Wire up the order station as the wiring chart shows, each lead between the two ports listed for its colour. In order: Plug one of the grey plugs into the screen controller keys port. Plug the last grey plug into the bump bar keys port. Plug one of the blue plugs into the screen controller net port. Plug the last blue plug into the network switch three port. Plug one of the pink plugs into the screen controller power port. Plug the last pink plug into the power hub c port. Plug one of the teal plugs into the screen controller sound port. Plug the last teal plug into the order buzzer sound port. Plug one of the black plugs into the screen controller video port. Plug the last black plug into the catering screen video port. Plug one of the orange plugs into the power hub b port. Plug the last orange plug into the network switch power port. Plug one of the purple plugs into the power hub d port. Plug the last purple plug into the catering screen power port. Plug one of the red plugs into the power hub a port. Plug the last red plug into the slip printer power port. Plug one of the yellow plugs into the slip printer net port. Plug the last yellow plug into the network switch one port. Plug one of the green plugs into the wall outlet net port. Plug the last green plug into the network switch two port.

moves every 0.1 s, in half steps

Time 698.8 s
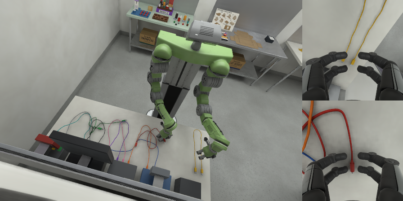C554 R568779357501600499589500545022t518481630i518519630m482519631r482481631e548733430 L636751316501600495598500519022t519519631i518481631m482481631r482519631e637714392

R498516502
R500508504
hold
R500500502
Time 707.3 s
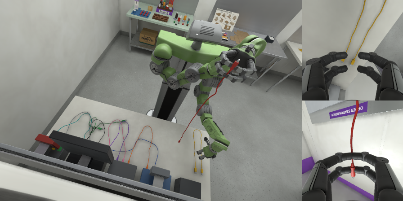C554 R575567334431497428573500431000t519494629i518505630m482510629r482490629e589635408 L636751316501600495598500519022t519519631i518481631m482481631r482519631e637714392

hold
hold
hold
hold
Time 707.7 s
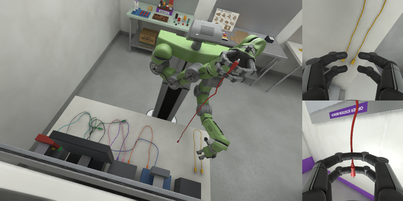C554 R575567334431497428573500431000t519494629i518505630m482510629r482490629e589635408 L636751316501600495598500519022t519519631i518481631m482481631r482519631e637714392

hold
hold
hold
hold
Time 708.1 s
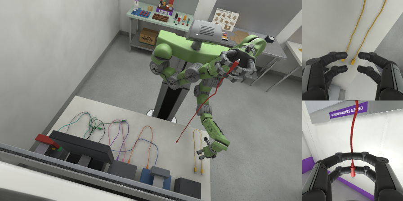C554 R575567334431497428573500431000t519494629i518505630m482510629r482490629e589635408 L636751316501600495598500519022t519519631i518481631m482481631r482519631e637714392

hold
hold
hold
hold
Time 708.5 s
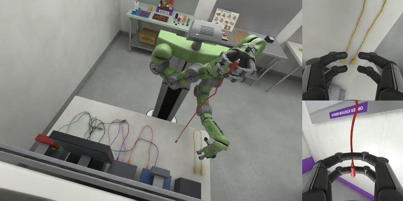C554 R575567334431497428573500431000t519494629i518505630m482510629r482490629e589635408 L636751316501600495598500519022t519519631i518481631m482481631r482519631e637714392

hold
hold
hold
hold
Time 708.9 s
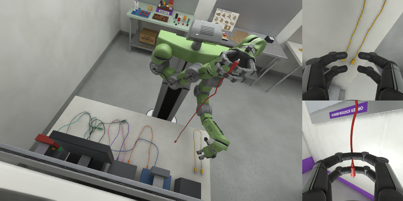C554 R575567334431497428573500431000t519494629i518505630m482510629r482490629e589635408 L636751316501600495598500519022t519519631i518481631m482481631r482519631e637714392

hold
hold
hold
hold
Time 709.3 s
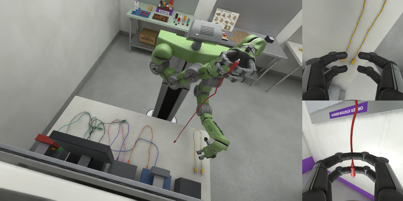C554 R575567334431497428573500431000t519494629i518505630m482510629r482490629e589635408 L636751316501600495598500519022t519519631i518481631m482481631r482519631e637714392

hold
hold
hold
hold
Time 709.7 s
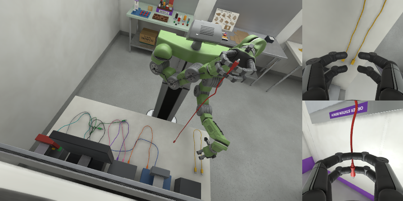C554 R575567334431497428573500431000t519494629i518505630m482510629r482490629e589635408 L636751316501600495598500519022t519519631i518481631m482481631r482519631e637714392

hold
hold
hold
hold
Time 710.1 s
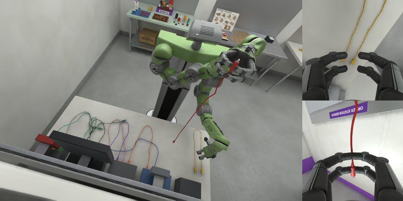C554 R575567334431497428573500431000t519494629i518505630m482510629r482490629e589635408 L636751316501600495598500519022t519519631i518481631m482481631r482519631e637714392

hold
hold
hold
hold
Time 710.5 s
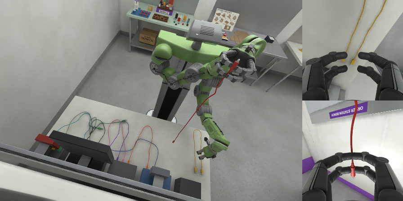C554 R575567334431497428573500431000t519494629i518505630m482510629r482490629e589635408 L636751316501600495598500519022t519519631i518481631m482481631r482519631e637714392

hold
hold
hold
hold
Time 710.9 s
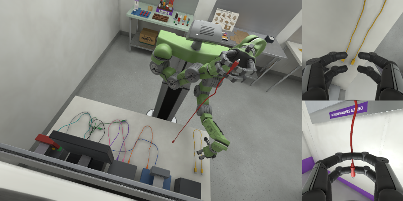C554 R575567334431497428573500431000t519494629i518505630m482510629r482490629e589635408 L636751316501600495598500519022t519519631i518481631m482481631r482519631e637714392

hold
hold
hold
hold
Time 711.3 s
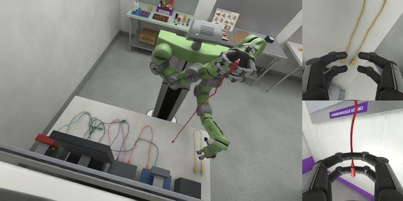C554 R575567334431497428573500431000t519494629i518505630m482510629r482490629e589635408 L636751316501600495598500519022t519519631i518481631m482481631r482519631e637714392

hold
hold
hold
R502506504500504498500 L496498502500482500500
R508516503502508498500 L494498501500462500500
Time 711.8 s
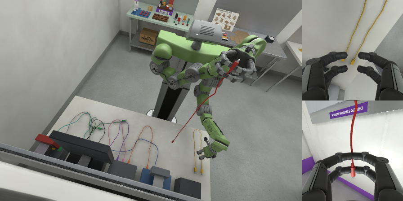C554 R575568334430497428572499430000t519494629i518505630m482510629r482490629e590635408 L636751316501600495597500524022t519519631i518481631m482481631r482519631e637714392

R518532498502516496500 L490498499500440500500
R527546495505522494500 L488498497500426500500
R531554493505524494500 L490498497500434500500
R531556495505526494500 L492498497500450500500
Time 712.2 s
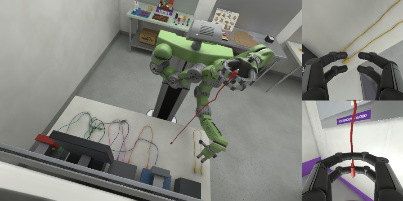C554 R580577333421502439561500421000t519494629i518505630m482510629r482490629e593634406 L634751315503600496576500565022t519519631i518481631m482481631r482519631e636716389

R528558497505526492500 L496498502500474500500
R524560499505526492500
R514560502505522492500
R502560504503518494500e515532475 L498498502500500500500
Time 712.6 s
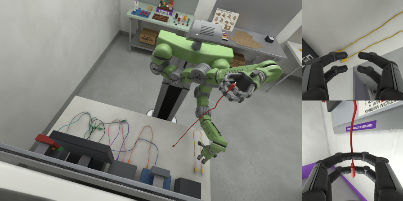C554 R586590332411507454546500411000t519494629i518505630m482510629r482490629e596632403 L634751314503600497568500573022t519519631i518481631m482481631r482519631e636716389

R489558509503516494500e513548475 L498498502
R478554516503520494500 Le501478508
R459538528500526496500
R443526538500530498500
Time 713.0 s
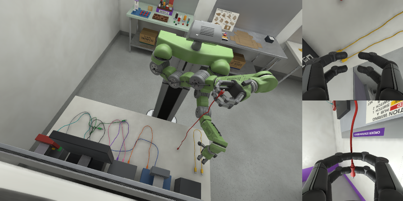C554 R582601335406510467533500406000t519494629i518505630m482510629r482490629e597641399 L633751314503600497568500574022t519519631i518481631m482481631r482519631e636716388

R433522545500534500500
R426524548500534500500
R424528548500536500500e480564462
R424532546500536500500
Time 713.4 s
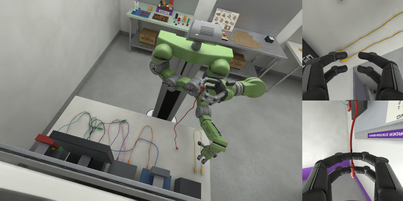C554 R567606345401510490510499400000t519494630i518505630m482510629r482490629e593653394 L633751314503600497568500574022t519519631i518481631m482481631r482519631e636716388

R424540548500534498500
R422550552500530496500
R420560553500528496500
R420566553501526494500
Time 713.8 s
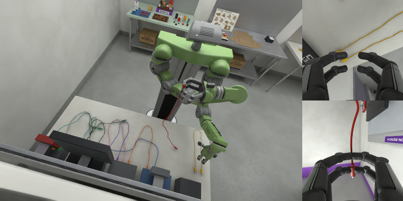C554 R552617355401512512488500401000t519494630i518505630m482510629r482490629e586669388 L633751314503600497568500574022t519519631i518481631m482481631r482519631e636716388

R420574551499524494500
R422584550499520494500
R426592548499516494500
R428596548499510492500e453602507 L498498504e499476506
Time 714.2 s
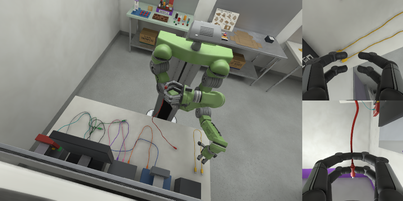C554 R536635365404516525475500403000t519494630i518505630m482510629r482490629e576688388 L633751314503600497568500574022t519519631i518481631m482481631r482519631e636716388

R428600550499500490500e453604521 L487496509500498500500e497476510
R428606552497492490500e451602543 L472494515500496500500e491484509
R428608550497486490500e449596559 L445492526502494502500
R426606548497484488500e470554535 L422488536504492504500e480476520
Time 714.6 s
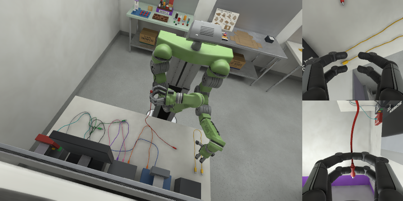C554 R521657374405522520479500402000t519494630i518505630m482510629r482490629e566710397 L627750317503600498566500575022t519519631i518481631m482481631r482519631e634713391

R426606548497484488500e446586572 L405488544505490507500e487482513
R428608548497484490500 L398486545505488507500e474490513
R432604547499484490500 L396486547505488509500e472494513
R439596543499486488500 L398486547505488509500
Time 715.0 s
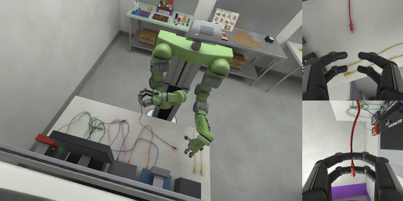C554 R506680383405530508491500400000t519494630i518505630m482510629r482490629e555728414 L606748326498600501559500580022t519519631i518481631m482481631r482519631e629710396

R454572533499490490500 L405486544505488509500
R472546521501494494500 L415488539505490507500
R487520509 L439492527505494507500
L462494518504496504500
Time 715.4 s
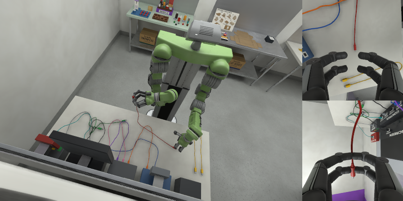C554 R499691388406534503496500400000t519494630i518505630m482510629r482490629e549735425 L588745334494600504554500584022t519519631i518481631m482481631r482519631e623710397

L483498510
hold
L502498502
hold
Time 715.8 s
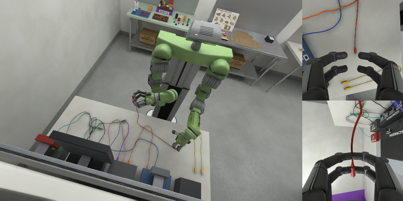C554 R499691388406534504496500400000t519494630i518505630m482510629r482490629e549735425 L586745335493600505553500585022t519519631i518481631m482481631r482519631e623710397

hold
hold
hold
hold
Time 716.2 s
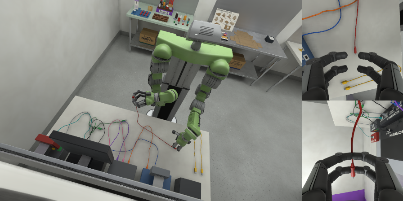C554 R499691388406534504496500400000t519494630i518505630m482510629r482490629e549735425 L586745335493600505553500585022t519519631i518481631m482481631r482519631e623710397

R502500504
hold
hold
hold
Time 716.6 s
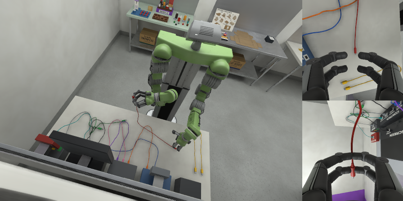C554 R499691388406534504496500400000t519494629i518505630m482510629r482490629e549735425 L586745335493600505553500585022t519519631i518481631m482481631r482519631e623710397

hold
hold
hold
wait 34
L500510504498498500500
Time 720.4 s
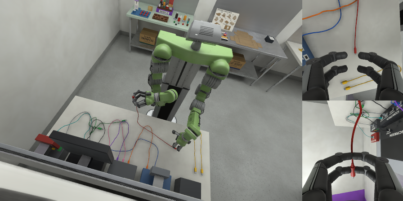C554 R499691388406534504496500400000t519494629i518505630m482510629r482490629e549735425 L586745335492600505553500585022t519519631i518481631m482481631r482519631e623710397

L499526506498496498500e501516506
L499552510496496496500e502524516
Re500502498 L498574514495494493500e503534525
Re500500500 L498588516495492491500e503548525
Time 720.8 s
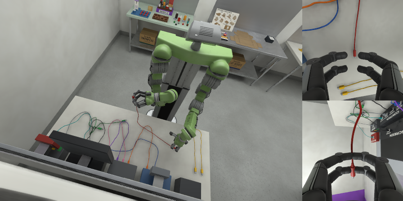C554 R499691388406534504496500400000t519494629i518505630m482510629r482490629e549735425 L586758336496600502549500587022t519519631i518481631m482481631r482519631e623715400

R500498502 L498588514493492491500
L501586512495492493500
L499578510496494496500
L499562506
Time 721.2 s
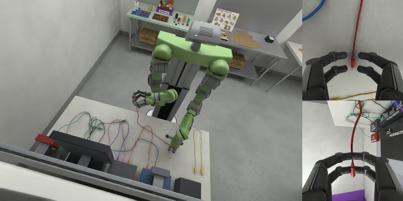C554 R499691388406534504496500400000t519494629i518505630m482510629r482490629e549735425 L586776338501600499545500589022t519519631i518481631m482481631r482519631e624725404

L502546504
L502526502
L500514502
L500506502
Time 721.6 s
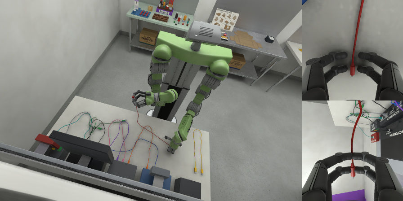C554 R499691388406534504496500400000t519494629i518505630m482510629r482490629e549735425 L586781339501600499545500589022t519519631i518481630m482481631r482519631e624729405

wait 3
L502500500
hold
L502500500
hold
hold
Lt499501500
Lt500495500i500505500m500505500r500495500
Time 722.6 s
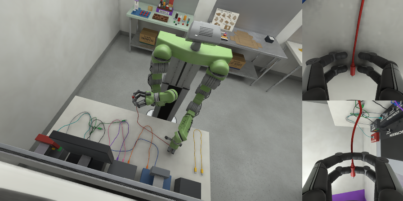C554 R499691388406534504496500400000t519494629i518505630m482510629r482490629e549735425 L586781338501600499545500589022t518519630i518481630m482481631r482519631e624729405

hold
Lm500505500r500495500
Lt500497500i500505500m500505500r500495500
Li500505500m500505500r500495500
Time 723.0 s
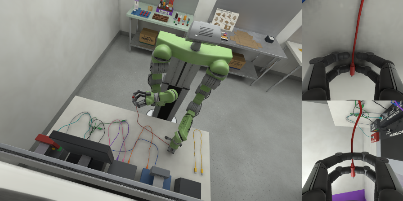C554 R499691388406534504496500400000t519494629i518505630m482510629r482490629e549735425 L586781338501600499545500589011t519513630i518487630m482487631r482513631e624729405

Lt500498500m500505500r500495500
Lt500497501i500505501m500500499r500500499
Lt500496500i500505500m500499499r500500499
Lt500496500i500505500
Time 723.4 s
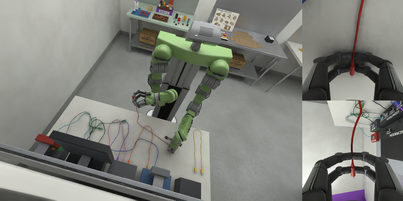C554 R499691388406534504496500400000t519494629i518505630m482510629r482490629e549735425 L586781338501600499545500589002t519510631i518492631m482486631r482513631e624729405

Lt500496500i500505500
Lt500496500i500505500
Lt500496500i500506500
L502502502t500496497i500508495m500507497r500493497
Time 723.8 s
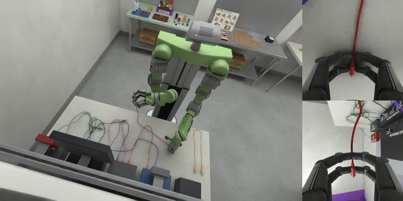C554 R499691388406534504496500400000t519494629i518505630m482510629r482490629e549735425 L586781338501600499545500589000t519508632i518493632m482486630r482513630e624729405

Lt500487489i500521484m500521487r500479487
Lt500479481i500531470m500531475r500469475
Lt500477480i500533467m500532472r500468471
R504498500498498500500 L500494502i500531470m500531474r500468472
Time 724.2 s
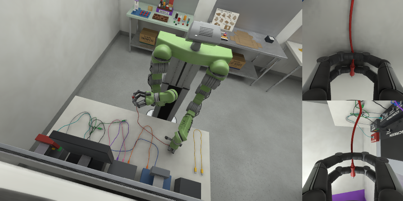C554 R499691388406534504496500400000t519494629i518505630m482510629r482490629e549735425 L586782338501600499545500589000t519505628i518497629m482489629r482510629e624729405

R511500495498494498500 L500486502t500480483i500530471r500469473
R522502486500488496500 L504470500498504500500
R533502477501480494500 L510454499498510498500
R546504467501474494500 L527448497496528496500t499479483
